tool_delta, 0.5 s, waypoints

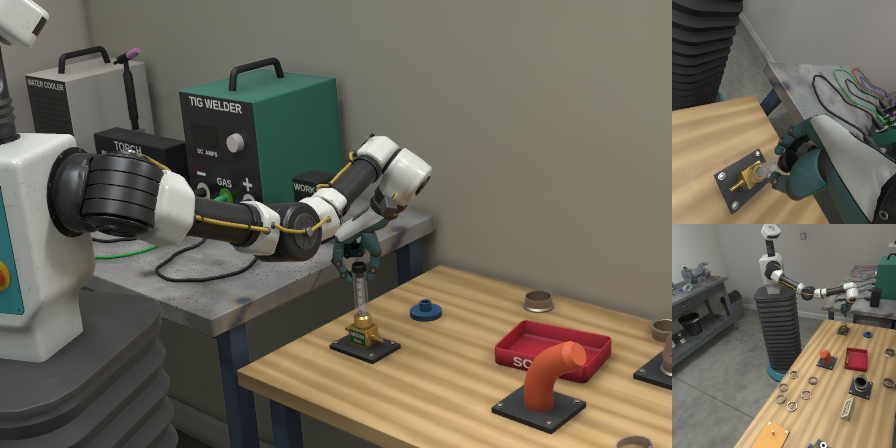R -17 760 1811, 0 100 0, -97 0 23, 23, tips 15 25 124, 24 63 125, 7 63 126, -10 40 66, -21 39 59. Base. Camera 916, -3 34 94, 100 8 0

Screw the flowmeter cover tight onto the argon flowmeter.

R500500501500500593491t501507498i500495500m499496498r500500499l500500500 B500500500
